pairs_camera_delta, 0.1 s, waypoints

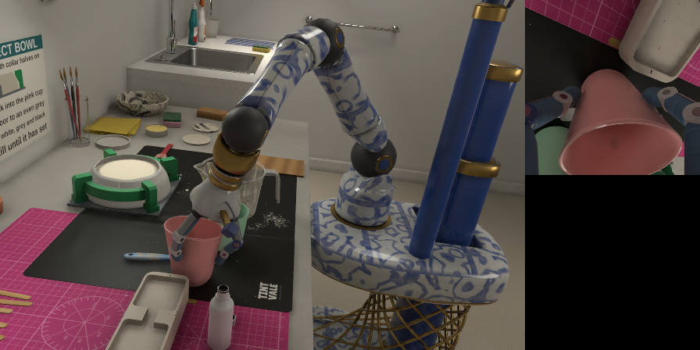R -121 134 823, -37 82 43, -91 -41 0, 78, tips 0 -46 147, 38 23 147, -44 25 147. Base. Camera 549, 10 -91 -41

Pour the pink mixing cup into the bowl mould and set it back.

position x=+0 y=+0 z=+0 grip=-19 thumb thumb_x=+0 thumb_y=+20 thumb_z=-5 index index_x=-26 index_y=-16 index_z=-9 middle middle_x=+28 middle_y=-16 middle_z=-7 | base forward=+0 left=+0 turn_left=+0.0
